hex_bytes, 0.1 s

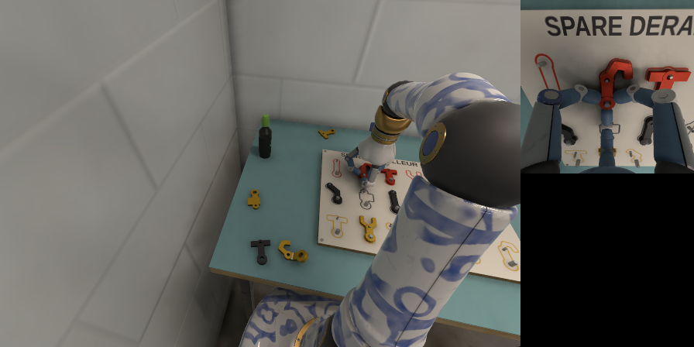R 298 514 449, -1 100 0, 74 0 -67, 20, tips 0 -18 132, 16 9 132, -15 8 132. Base. Camera 1509, 0 74 67, 100 0 0

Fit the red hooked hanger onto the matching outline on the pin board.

8098007AF8007FF7F2D738007EB80581380C8057E780B804800800800
